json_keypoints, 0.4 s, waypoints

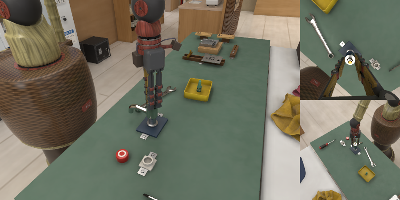R 502 -33 934, 0 0 -100, 69 -72 0, 34. Camera 695 -523 1302, -31 76 -58, 94 35 -4
{"arm": {"points": [502.6, -32.8, 1053.8, 483.2, -13.6, 933.8, 520.9, -52.9, 933.8]}}

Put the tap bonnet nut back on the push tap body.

{"arm": {"points": [503.3, -32.5, 1052.2, 497.5, -1.3, 931.9, 508.4, -66.0, 932.5]}}
